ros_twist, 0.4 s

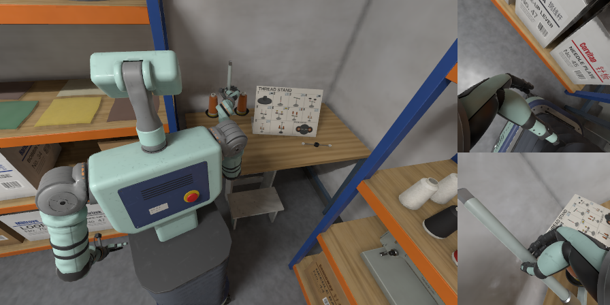R 495 -482 1093, 100 -9 -3, -9 -100 -1, 14, tips 13 24 104, 18 51 105, 4 51 106. L 195 262 505, 6 -90 -43, -42 -42 81, 81, tips 13 10 103, 18 -89 104, 3 -89 105. Base. Camera -426 37 1657, 61 -36 -70, -46 -89 6

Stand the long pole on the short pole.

right_twist: {linear: {x: 0.000, y: 0.000, z: -0.047}, angular: {x: 0.00, y: 0.00, z: 0.00}}
right_gripper: {position: 0.000}
right_thumb: {thumb_x: 0.000, thumb_y: 0.000, thumb_z: 0.000}
right_index: {index_x: 0.000, index_y: 0.000, index_z: 0.000}
right_middle: {middle_x: 0.000, middle_y: 0.000, middle_z: 0.000}
left_twist: {linear: {x: 0.000, y: 0.000, z: 0.000}, angular: {x: 0.00, y: 0.00, z: 0.00}}
left_gripper: {position: 0.081}
left_thumb: {thumb_x: 0.000, thumb_y: 0.000, thumb_z: 0.000}
left_index: {index_x: 0.000, index_y: 0.000, index_z: 0.000}
left_middle: {middle_x: 0.000, middle_y: 0.000, middle_z: 0.000}
cmd_vel: {linear: {x: 0.000, y: 0.000}, angular: {z: 0.000}}
